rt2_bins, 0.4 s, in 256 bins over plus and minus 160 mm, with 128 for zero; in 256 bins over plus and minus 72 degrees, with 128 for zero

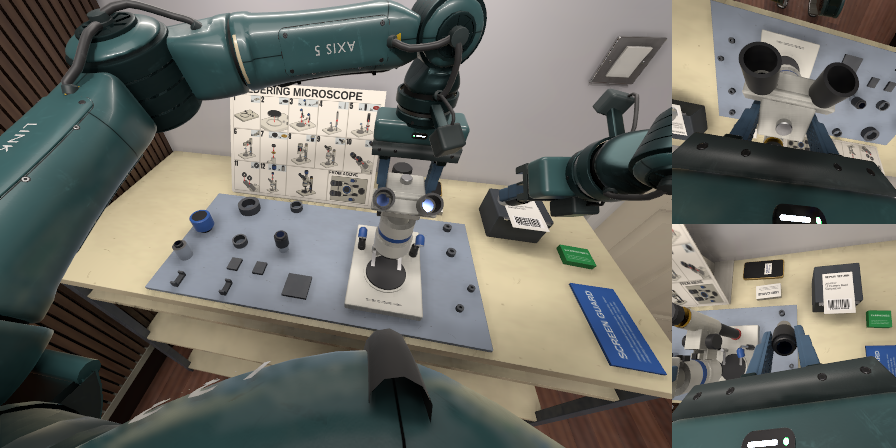R 483 -226 1075, 63 10 -77, 16 -99 0, 30. L 440 -36 1088, 0 0 -100, 2 100 0, 58. Base. Head 10 46. Camera 109 14 1344, 68 12 -72, 17 -99 0

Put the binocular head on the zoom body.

0 128 128 128 128 128 128 255 128 128 125 128 128 128 144 128 128 128 128 128
